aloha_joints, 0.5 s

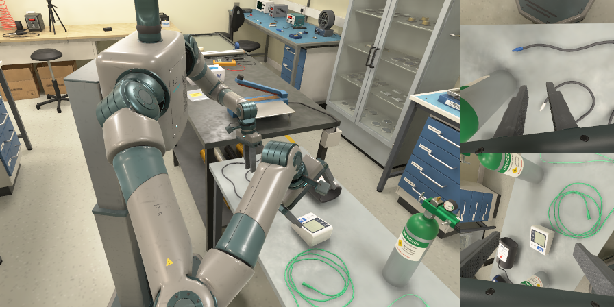R joints 41 52 -38 136 -120 83 -66, 541 -197 345, 46 38 -80, -60 -53 -60, 128. L joints 9 54 -42 138 43 -86 98, 358 244 119, 14 -17 -97, -58 78 -22, 32. Torso joints 888. Base. Camera 358 -835 918, -7 82 -56, 99 11 4
[0.158, 0.940, -0.727, 2.417, 0.748, -1.509, 1.702, 0.25, 0.718, 0.913, -0.658, 2.378, -2.094, 1.444, -1.155, 1.00, 0.888, 0.000, 0.000, 0.000]

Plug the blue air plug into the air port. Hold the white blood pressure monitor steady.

[0.219, 0.866, -0.917, 2.394, 0.598, -1.563, 1.407, 0.25, 0.742, 0.776, -0.877, 2.268, -2.260, 1.427, -1.505, 1.00, 0.888, 0.000, 0.000, 0.000]
